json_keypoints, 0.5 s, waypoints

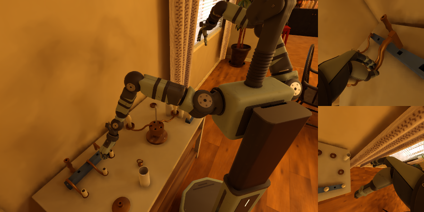R 554 -12 1331, 0 0 -100, 100 0 0, 81, tips 13 -11 103, 20 89 104, 5 90 105, -9 34 55. L 208 673 867, 6 6 -100, 67 -74 0, 7, tips 13 -28 105, 20 -47 106, 6 -47 105, -8 -35 47. Base. Camera -432 515 1642, 78 -18 -60, -25 -97 -2
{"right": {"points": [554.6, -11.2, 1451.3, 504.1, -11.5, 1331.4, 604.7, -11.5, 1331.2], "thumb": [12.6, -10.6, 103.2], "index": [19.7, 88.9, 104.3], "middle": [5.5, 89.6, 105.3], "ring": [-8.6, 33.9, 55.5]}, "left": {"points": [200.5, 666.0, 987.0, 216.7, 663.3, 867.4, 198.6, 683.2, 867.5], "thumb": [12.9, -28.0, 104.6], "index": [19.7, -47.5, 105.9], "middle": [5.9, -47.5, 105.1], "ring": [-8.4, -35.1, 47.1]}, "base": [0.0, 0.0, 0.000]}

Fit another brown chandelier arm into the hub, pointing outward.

{"right": {"points": [554.4, -12.1, 1451.4, 503.8, -12.4, 1331.5, 604.4, -12.4, 1331.3], "thumb": [12.5, -10.3, 103.3], "index": [19.8, 89.0, 104.3], "ring": [-8.7, 33.9, 56.2]}, "left": {"points": [297.3, 668.0, 1046.5, 305.4, 658.0, 926.8, 304.8, 678.0, 926.7], "thumb": [14.8, -44.1, 99.4], "index": [18.1, -38.9, 102.8], "middle": [4.7, -40.3, 101.4], "ring": [-8.3, -35.8, 46.4]}, "base": [0.0, -0.3, 0.000]}
